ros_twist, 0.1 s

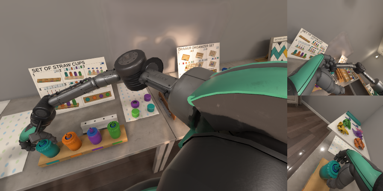R 519 90 113, -1 -1 -100, 45 90 -1, 67, tips 15 6 124, 21 87 125, 4 88 125, -13 88 121, -27 89 109. L 465 155 387, -60 -80 -4, -80 60 1, 82, tips 15 2 125, 21 -95 125, 4 -95 125, -12 -96 122, -27 -96 106. Base. Head -44 42. Camera 67 -58 612, 52 -52 -68, -70 -72 1

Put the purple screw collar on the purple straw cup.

right_twist: {linear: {x: 0.000, y: -0.007, z: 0.155}, angular: {x: 0.00, y: 0.00, z: 0.00}}
right_gripper: {position: 0.068}
right_thumb: {thumb_x: 0.000, thumb_y: -0.011, thumb_z: 0.000}
right_index: {index_x: 0.000, index_y: 0.014, index_z: 0.000}
right_middle: {middle_x: 0.000, middle_y: 0.011, middle_z: 0.000}
right_ring: {ring_x: 0.000, ring_y: 0.009, ring_z: 0.000}
right_little: {little_x: 0.001, little_y: 0.019, little_z: -0.005}
left_twist: {linear: {x: 0.000, y: 0.000, z: 0.000}, angular: {x: 0.00, y: 0.00, z: 0.00}}
left_gripper: {position: 0.082}
left_thumb: {thumb_x: 0.000, thumb_y: 0.000, thumb_z: 0.000}
left_index: {index_x: 0.000, index_y: 0.000, index_z: 0.000}
left_middle: {middle_x: 0.000, middle_y: 0.000, middle_z: 0.000}
left_ring: {ring_x: 0.000, ring_y: 0.000, ring_z: 0.000}
left_little: {little_x: 0.000, little_y: 0.000, little_z: 0.000}
cmd_vel: {linear: {x: 0.000, y: 0.000}, angular: {z: 0.00}}
head: {pan: 0.00, tilt: 0.00}
